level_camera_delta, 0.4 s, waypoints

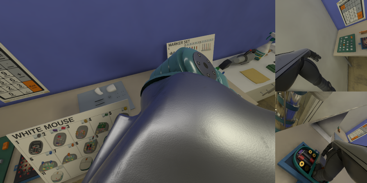R 121 611 315, -2 100 1, -95 -2 -31, 18, tips 17 24 107, 17 68 108, 6 45 63. L -502 215 -375, 0 100 0, 93 0 -36, 96, tips 15 12 123, 21 -106 124, 4 -106 125. Base. Head -69 51. Camera 1454, 0 78 63, 100 0 0

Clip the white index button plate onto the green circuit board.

R500500500500500500504t500497500i500503499m500500500 L500500500 B500500500
